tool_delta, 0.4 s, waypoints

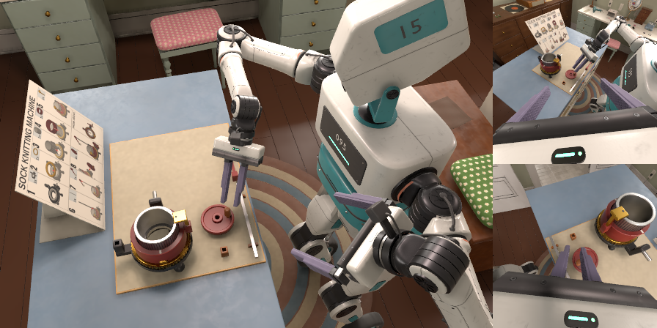R -60 1013 654, -17 81 -56, -94 4 35, 26. L 129 730 410, -48 64 60, 63 -22 75, 128. Base. Camera 1161, -1 79 61, 100 2 0

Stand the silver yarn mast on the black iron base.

R435478529532506453500 L500500500500500500500 B500500500
